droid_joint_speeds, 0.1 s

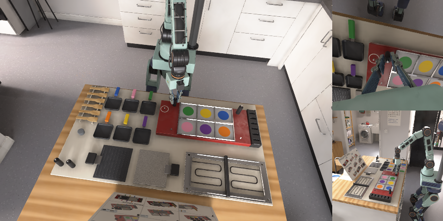R joints -1 10 11 123 -2 48 166, 399 71 90, 0 0 -100, -45 89 0, 20. Torso joints 355. Base. Camera 1036 79 892, -57 -5 -82, -13 99 4

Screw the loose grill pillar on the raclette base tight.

[-0.44, 0.00, -0.46, -0.04, 0.08, 0.07, 0.29, 0.91, -0.007, 0.000, 0.000, 0.00]
